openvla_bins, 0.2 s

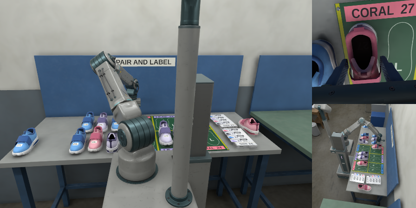R -158 80 1320, -1 94 35, 99 -2 10, 64. Base. Camera 585, 1 -94 -34

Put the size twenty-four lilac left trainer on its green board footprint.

120 103 116 128 128 128 166 128 128 128
